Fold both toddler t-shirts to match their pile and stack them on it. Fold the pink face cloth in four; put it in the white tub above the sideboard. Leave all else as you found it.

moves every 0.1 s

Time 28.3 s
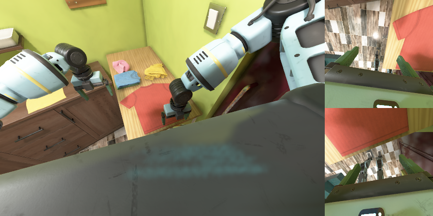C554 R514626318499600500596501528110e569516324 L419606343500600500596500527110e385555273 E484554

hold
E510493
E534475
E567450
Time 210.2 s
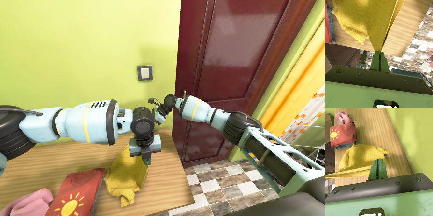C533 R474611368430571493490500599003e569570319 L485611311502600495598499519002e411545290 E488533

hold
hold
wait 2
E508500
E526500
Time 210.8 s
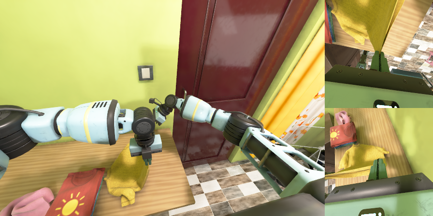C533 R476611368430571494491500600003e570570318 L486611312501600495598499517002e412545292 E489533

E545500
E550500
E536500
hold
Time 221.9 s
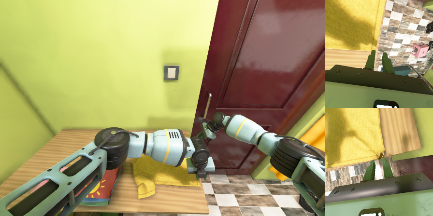C533 R555645369450587503506500600022e599578295 L548645312525597495596475491020e461573302 E500533

hold
hold
hold
hold
hold
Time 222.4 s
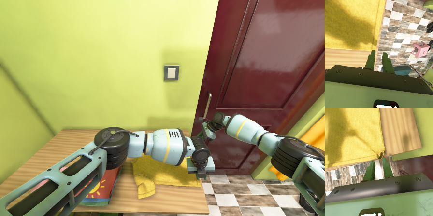C533 R555645369450587503506500600022e600578295 L548645312524597494596475491020e461572302 E500533

R500498496500500498518 L493497499501504501520
R501497491500499496500 L486495498503508501500
R501496487500499495500 L481493499503511501500
R501496485500500495500 L479493498503512501500e482489507
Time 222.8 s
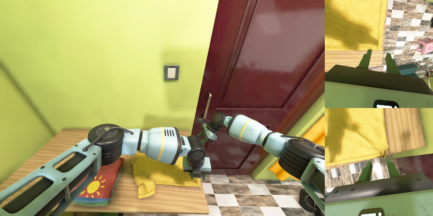C533 R555644365455589502505500600040e604576293 L542643311522597495595477478040e456570304 E500533

R501495484500500495500 L477493498503513502500
R501496482500499495500 L475493497503514502500
R501496481499499494500 L474493496504515502500
R501496480499499493500 L472493497504516502500
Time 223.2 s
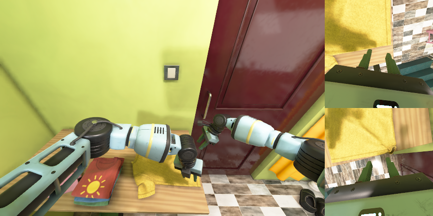C533 R556642357463593502504499600040e610573289 L531639310519598497588482457040e447566306 E500533

R500496479500499493500 L470494496504516502500
R500497477500499493500e512489494 L469495496504517502500e475487503
R500497476499499493500 L468496495505518502500
R500497476499499493500 L467497495505518503500
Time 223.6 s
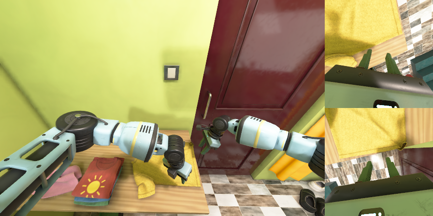C533 R556640348473596501503499600040e615569287 L517638308516599499574488434040e436561308 E500533

R500499474499499492500 L467499494503519503500
R499499475499500493500 L467500495502519503500
R499500475499500494500 L467501494501518504500
R498501474500500494500 L468502493501518504500e479491498
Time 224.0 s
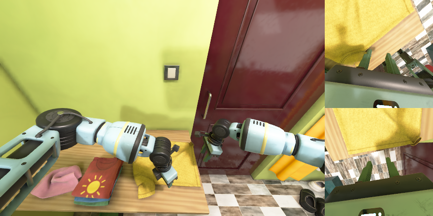C533 R556640336483599501502500600040e619567284 L503638306511599499554493416040e425558307 E500533

R497501474500500495500 L468502493501518503500e478490497
R496501475499499495500 L468502493501518503500
R495502476499499495500 L469503493501517503500
R495502477500500495500 L471504493501516503500
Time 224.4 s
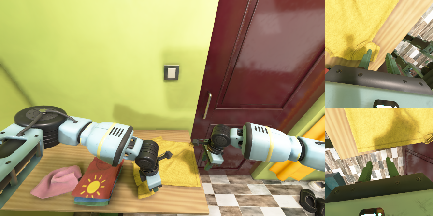C533 R554641326491600501502500600040e621566282 L489639303506600499530497405040e416554306 E500533

R495502477500500495500e500497500 L472505493501515503500
R495502478500500496500e499497501 L475504493501514503500
R495502480500500496500 L477505493501513503500
R496504481499500497500 L478506494500513503500
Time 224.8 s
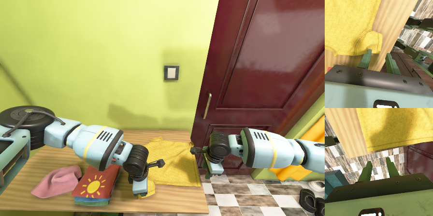C533 R552642317497600501502499600040e620566283 L478641300502600500509499400040e408553303 E500533

R495503484499500497500 L480505495500511502500
R496503486499500497500 L483504496501509502500
R497502491 L490503497501505501500
hold
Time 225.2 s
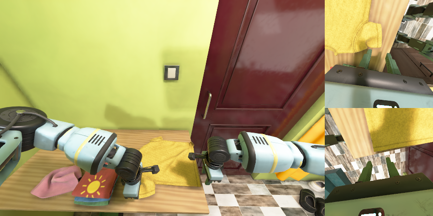C533 R550643312500600500502500600040e620567283 L473643298500600501498501400040e404553302 E500533

R501500500500500500500 L500500500
hold
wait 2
R499499500
hold
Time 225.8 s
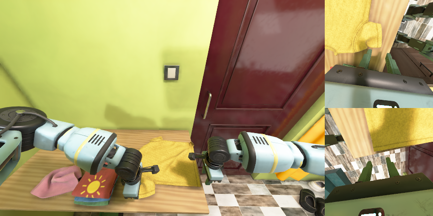C533 R550643312500600500502500600040e620567283 L472642298500600500498500400040e403553302 E500533

hold
hold
hold
R500499500e502501502 Le500500504
Re504504505 L500499500e499503507
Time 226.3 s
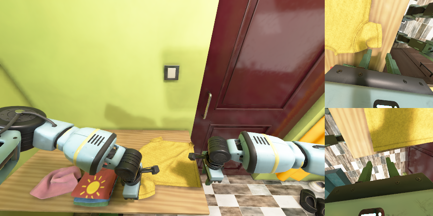C533 R550642310500600500502500600040e620566282 L472642297500600500498500400040e404552301 E500533

Re505509506 Le497507510
R500497501e506511507 Le496509510
Re506513507 Le495511511
Re506515508 Le495513511
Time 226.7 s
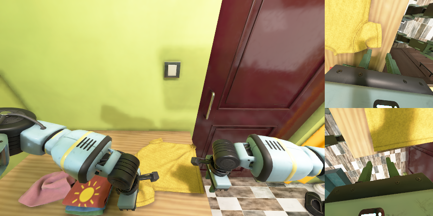C533 R550635301500600500502500600040e622565276 L472635288500600500498500400040e402550296 E500533

Re506516508 Le496514511
R500499500e505517508 Le496514510
Re504517508 Le497514509
R500500500e503517508 Le497514508
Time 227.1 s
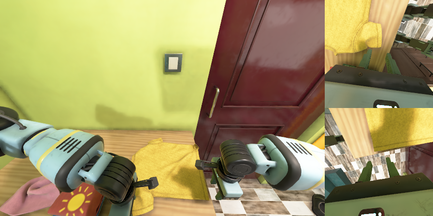C533 R550624292500600500502500600040e624561271 L472624279500600500498500400040e400545291 E500533

Re503516507 L500500500e498513507
Re502514506 Le499511505
R500501500e501512504 Le499509504
Re500509503 L501501500e499508502
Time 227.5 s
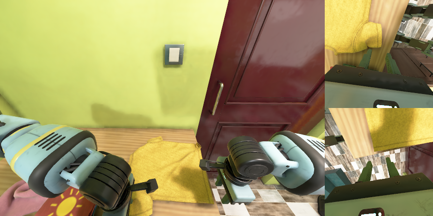C533 R550616288500600500502500600040e625559268 L472616274500600501498501400040e399542289 E500533

Re500507503 Le500506502
L500502500499500500500
hold
hold
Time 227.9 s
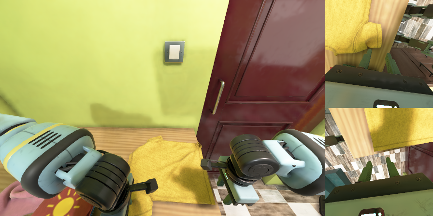C533 R550613287500600500502500600040e626558268 L472613273500600500498500400040e399540288 E500533

R500502500 L500501500
hold
hold
E500504
E500523
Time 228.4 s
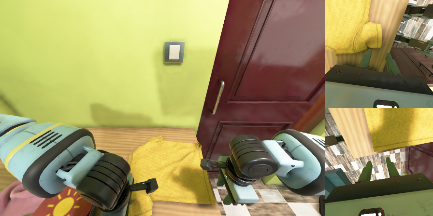C533 R550613287500600500502500600040e626558268 L472613273500600500498500400040e399540288 E500533

E500552
E500577
E500583
E500566
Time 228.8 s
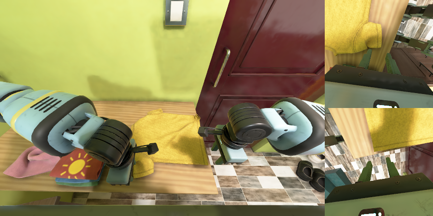C548 R550607289500600500502500600040e626552270 L472607276500600500498500400040e399534291 E500548

hold
hold
hold
hold
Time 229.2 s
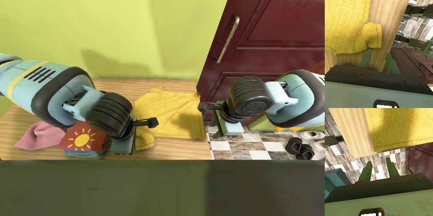C556 R550605291500600500502500600040e626549272 L472605277500600500498500400040e399532292 E500556

hold
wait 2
R495504499 L503504501
R489508499 L507509503
R486511499 L509513505
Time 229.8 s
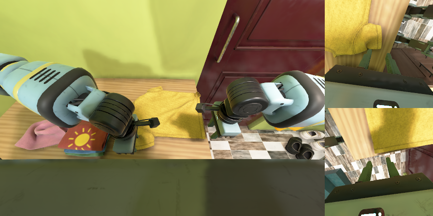C556 R548606290500600500502500600040e624550274 L474606278500600500498500400040e400533294 E500556

R487513499 L509514505
R489516498 L507516503500501500500
R491517498 L505517503
R494518499 L503518502
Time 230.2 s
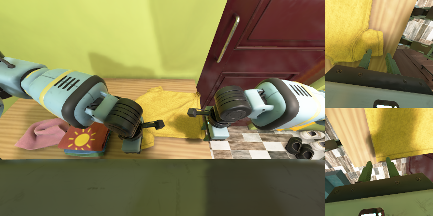C556 R543613290500600500502500600040e619555277 L477613279500600500498500400040e404538296 E500556

R496518499 L501517501
R497517500 L500516500
R498514499 L500513500
R500508499 L500507500
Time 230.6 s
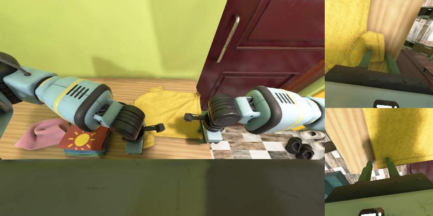C556 R542620289500600500502500600040e618559278 L477620280500600500497500400040e405542296 E500556

hold
L500500500
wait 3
R500499501
L500499500
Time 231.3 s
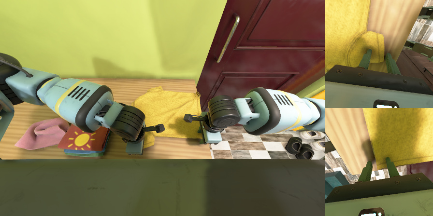C556 R542620289500600500502500600040e618559277 L477620280500600500498500400040e405543296 E500556

hold
hold
hold
R500501500 L500501500
R500502500 L500502500
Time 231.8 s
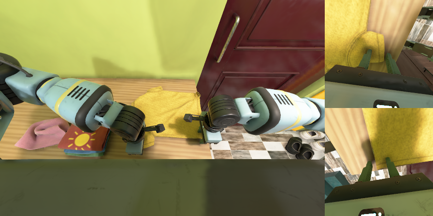C556 R542620290500600500502500600040e618559277 L477620280500600500498500400040e405543296 E500556

R500503500 L500503500
L500503500
R500501500
R500501500
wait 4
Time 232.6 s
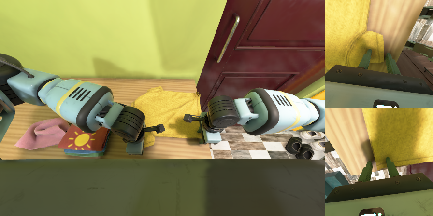C556 R542621290500600500502500600040e618559277 L477621280500600500498500400040e405543296 E500556

R500501500500500500487 L500501500500500500490
L500501500500500500490
L500501500500500500490
hold
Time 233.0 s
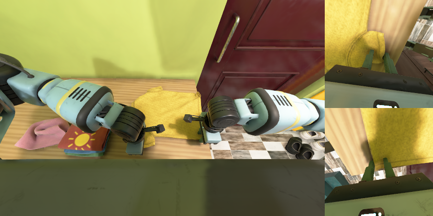C556 R542621290500600501502499600027e618559277 L477621280500600500498500400026e405543296 E500556

hold
hold
R500501500499500500500
hold
hold
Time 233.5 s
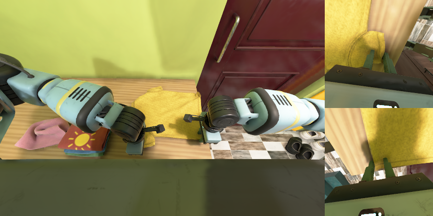C556 R542621290500600500502500600027e618559277 L477621280500600500498500400027e405543296 E500556

R500501500500500500490 L500501499500500500490
R500501500500500500490 L500501499500500500490
R500501499500500500490 L500501500500500500490
L500501500499500500497
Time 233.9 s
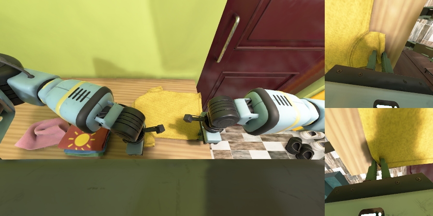C556 R542621290500600500502500600013e618559277 L477621280500600501497501400014e405543296 E500556

hold
hold
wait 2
R500501500499500500494 L500501500500500500493
R500501500499500500494 L500501500500500500493
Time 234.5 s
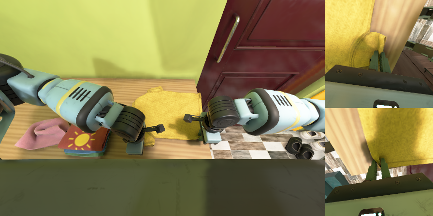C556 R542621290500600500502500600013e618560277 L477621280500600500498500400004e405543296 E500556

R500501500500500500494 L500501500500500500495
R500501500500500500495
hold
hold
hold
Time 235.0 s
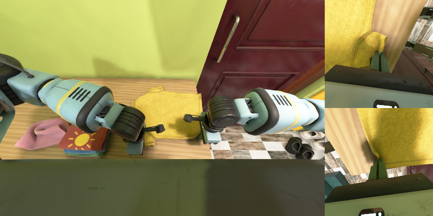C556 R542621290500600500502500600003e618560277 L477621280500600500498500400003e405543296 E500556

hold
R500500499 L500500496
R499499497 L499499492
R499498496 L499497489
R498498495 L498497488
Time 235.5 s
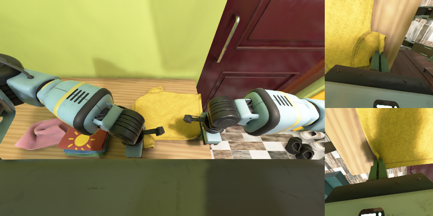C556 R541621289500600500502500600003e618559277 L477621277500600500498500400003e405543296 E500556

R498498495 L498497487e503496501
R498498495 L498497485
R498498495 L498497485
R498499494 L497498486
